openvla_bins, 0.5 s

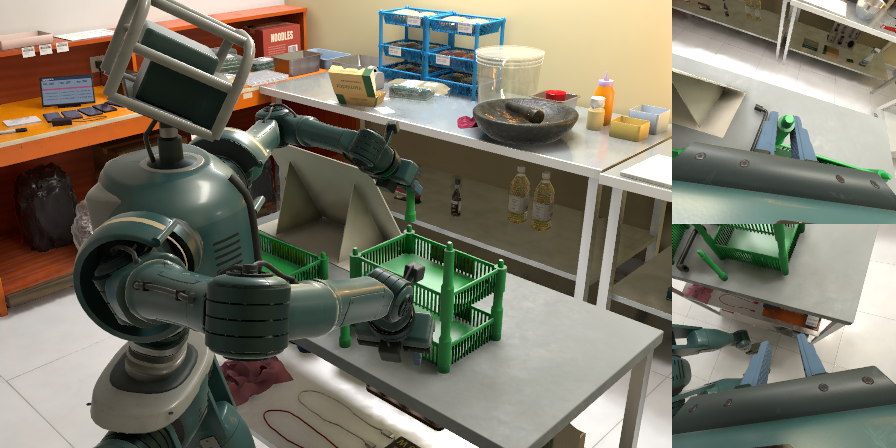R 106 209 1223, 18 54 82, 96 9 -27, 37. L 168 -80 1691, 51 35 79, 76 24 -60, 18. Base. Camera 1726, -1 -92 -40

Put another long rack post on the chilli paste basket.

125 151 131 127 129 129 86 128 129 128 126 130 129 0 128 128 128
